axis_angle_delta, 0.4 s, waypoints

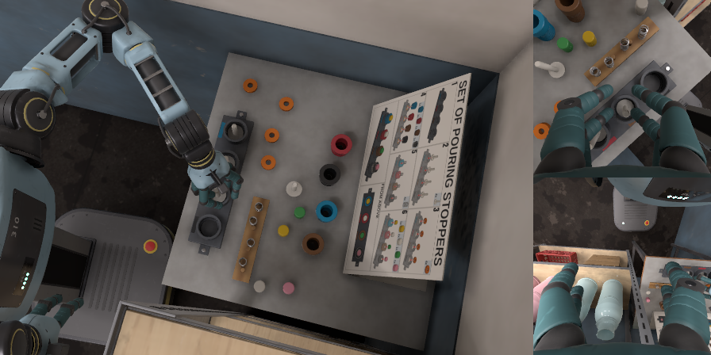R 233 -134 348, 0 0 -100, 0 100 0, 112, tips 19 -66 131, 19 66 131, -19 66 131, -19 -66 131. L 425 206 91, 29 -31 -91, -73 -68 0, 23, tips 19 20 131, 19 -20 132, -19 -20 131, -19 20 131. Base. Camera 573 -37 1295, -5 24 -97, 99 16 -1

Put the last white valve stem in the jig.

right position: 0.1 0.0 0.0; rotation: -0.25 0.97 -0.02 0.1; thumb: 0.0 0.0 0.0; index: 0.0 0.0 0.0; middle: 0.0 0.0 0.0; ring: 0.0 0.0 0.0
left position: 16.4 4.4 -0.3; rotation: -0.32 0.76 -0.56 0.1; gripper: 2.3; thumb: 0.0 0.0 0.0; index: 0.0 0.0 0.0; middle: 0.0 0.0 0.0; ring: 0.0 0.0 0.0
base: 0.0 0.0 0.0
